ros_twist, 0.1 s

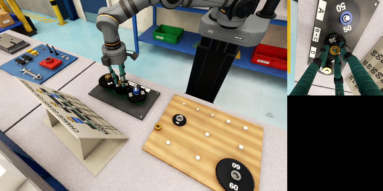R 578 -296 923, 0 -1 -100, 40 92 -1, 36. Base. Camera 947 140 1436, -52 -41 -75, -58 81 -5

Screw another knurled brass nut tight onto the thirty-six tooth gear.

twist: {linear: {x: 0.000, y: 0.001, z: 0.003}, angular: {x: -0.03, y: -0.05, z: 2.00}}
gripper: {position: 0.037}
cmd_vel: {linear: {x: 0.000, y: 0.000}, angular: {z: 0.00}}
